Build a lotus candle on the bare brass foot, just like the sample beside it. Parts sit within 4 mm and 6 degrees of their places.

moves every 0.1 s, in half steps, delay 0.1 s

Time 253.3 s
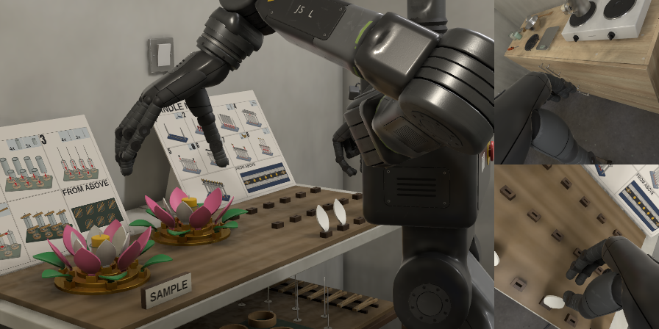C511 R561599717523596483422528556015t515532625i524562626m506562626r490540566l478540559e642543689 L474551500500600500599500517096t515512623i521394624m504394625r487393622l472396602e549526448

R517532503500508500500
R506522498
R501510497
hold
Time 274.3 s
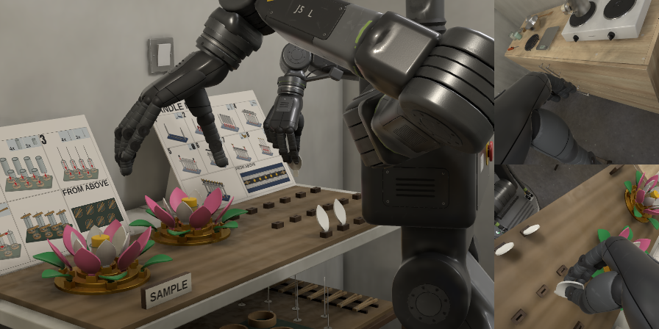C511 R520589703507597523466524409000t516539624i524552625m507552625r490543556l478542551e599545712 L474551500500600500599500517096t515512623i521394624m504394625r487393622l472396602e549526448

R408500447501428502500
R409498449498428501500
R410500448497426499500
R409500449498426501500
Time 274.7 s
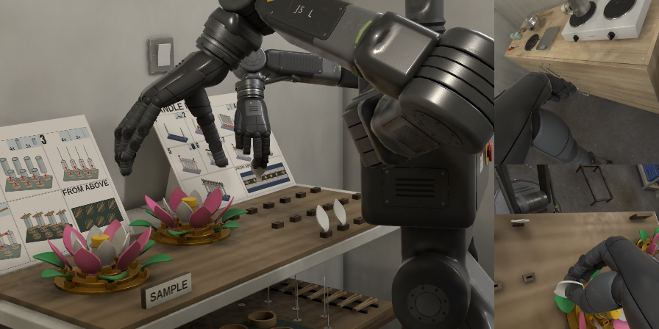C511 R500589692494597522516523404000t516539624i524552626m507552625r490543556l478542551e573545714 L474551500500600500599500517096t515512623i521394624m504394625r487393622l472396602e550526448

R410500450500426500500
R413502451500430500500e385494453
R424512457500440500500e404494452
R441524468499452503500
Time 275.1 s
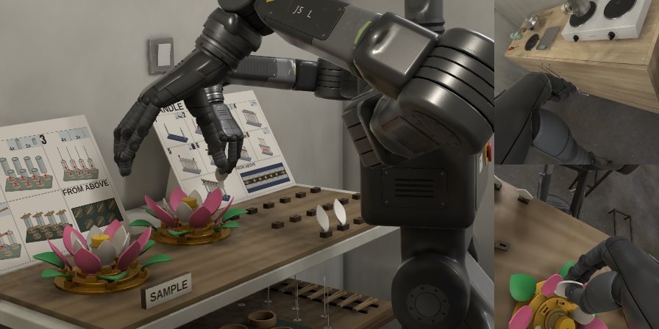C511 R482589681484597516561522424000t516539624i524552626m507552625r490543556l478542551e547545706 L474551500500600500599500517096t515512623i521394624m504394625r487393622l472396602e550526448

R462536480499466503500
R479546490501480502500
R491550497500492500500
R498546501
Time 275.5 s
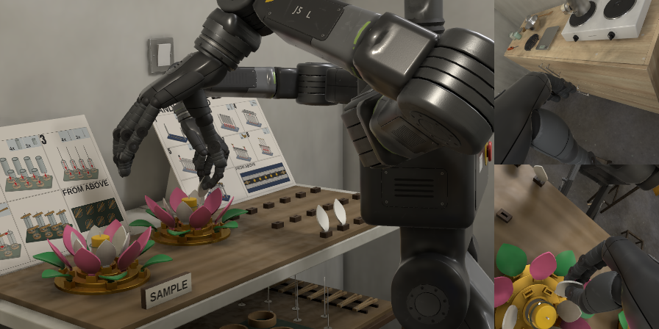C511 R474597677481597512576523439000t516539624i524552626m507552625r490543556l478542551e536548699 L474551500500600500599500517096t515512623i521394624m504394625r487393622l472396602e550526448

R501536502
R501524502
R501512502
R501504502
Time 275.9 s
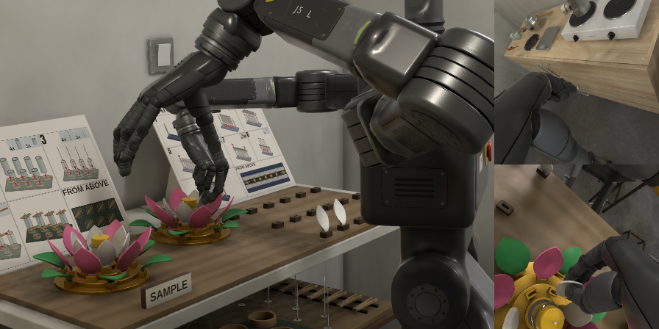C511 R474604677481597512576522439000t516539624i524552626m507552625r490543556l478542551e536551699 L474551500500600500599500517096t515512623i521394624m504394625r487393622l472396602e550526448

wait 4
R502500503
hold
hold
hold
